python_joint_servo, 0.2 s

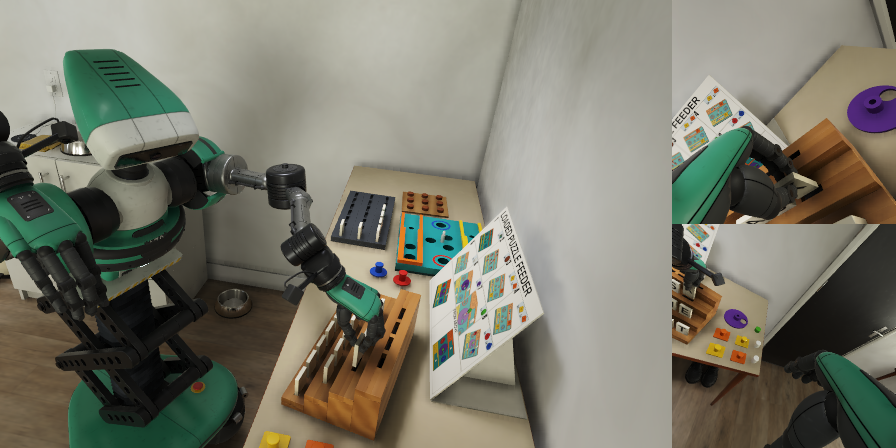R joints 32 115 25 107 113 -85 26, 438 -348 366, 0 0 -100, 100 0 0, 96, tips 15 -12 123, 21 106 124, 4 106 125, -13 107 122, -28 104 102. L joints 114 5 -88 58 55 -83 65, 714 -3 145, 6 10 -99, -97 -21 -8, 3, tips 15 -37 124, 24 -54 126, 6 -56 126, -10 -42 56, -22 -41 51. Torso joints 131. Base. Camera 972 -601 755, -42 77 -48, 86 51 7
right.servo_j([0.567, 2.007, 0.429, 1.866, 1.971, -1.486, 0.448])
right.gripper.move(0.096)
right.move_thumb(0.015, -0.012, 0.123)
right.move_index(0.021, 0.106, 0.124)
right.move_middle(0.004, 0.106, 0.125)
right.move_ring(-0.013, 0.107, 0.122)
right.move_little(-0.028, 0.104, 0.102)
left.servo_j([1.989, 0.080, -1.537, 1.010, 0.963, -1.447, 1.135])
left.gripper.move(0.003)
left.move_thumb(0.015, -0.037, 0.124)
left.move_index(0.024, -0.054, 0.126)
left.move_middle(0.006, -0.056, 0.126)
left.move_ring(-0.010, -0.042, 0.056)
left.move_little(-0.022, -0.041, 0.051)
torso.move(0.131)
base.move(0.000, 0.000, 0.000)

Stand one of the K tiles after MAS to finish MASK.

left.servo_j([1.986, 0.071, -1.544, 1.003, 0.959, -1.456, 1.139])
left.gripper.move(0.000)
left.move_thumb(0.017, -0.051, 0.119)
left.move_index(0.022, -0.046, 0.123)
left.move_middle(0.005, -0.049, 0.122)
left.move_ring(-0.011, -0.042, 0.056)
left.move_little(-0.021, -0.041, 0.051)
base.move(0.000, 0.000, 0.001)
